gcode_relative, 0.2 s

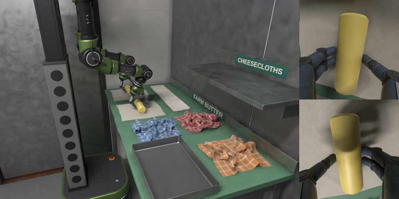R 349 -117 836, 17 13 -98, 98 -4 17, 45, tips 0 -32 145, 12 31 146, -12 31 146. L 348 209 834, 22 -14 -97, -98 -2 -22, 45, tips 0 31 145, 12 -31 146, -12 -31 146. Base. Camera 36 -1312 1393, 28 88 -39, 95 -31 -1

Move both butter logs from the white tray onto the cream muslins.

T1 G91 G1 X1.0 Y0.2 Z-1.3 A0.0 B0.0 C0.0 S30.7
T2 G91 G1 X0.3 Y0.1 Z-1.1 A0.0 B0.0 C0.0 S30.9
